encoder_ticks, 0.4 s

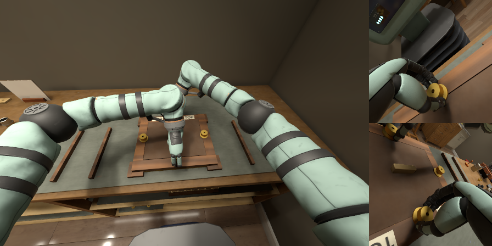R joints 91 21 -57 42 143 -108 -49, 583 -1 56, 0 0 -100, -51 86 0, 24, tips 13 19 105, 20 56 106, 6 56 106. L joints 93 31 -74 91 158 -110 -58, 384 -2 54, 0 0 -100, 99 14 0, 26, tips 14 -19 105, 20 -58 106, 5 -58 105. Torso joints 186. Base. Camera 184 -8 462, 66 -8 -75, -9 -100 2
3082,2290,1401,2524,3678,823,1487,24,13,19,105,20,56,106,6,56,106,3103,2406,1210,3086,3841,797,1382,26,14,-19,105,20,-58,106,5,-58,105,186,0,0,2048

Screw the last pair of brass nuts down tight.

3013,2441,1369,2850,3423,1175,1847,6,14,33,101,19,51,104,5,50,103,3040,2528,1246,3233,3627,1117,1629,34,13,-16,105,20,-63,106,5,-61,105,187,0,0,2048
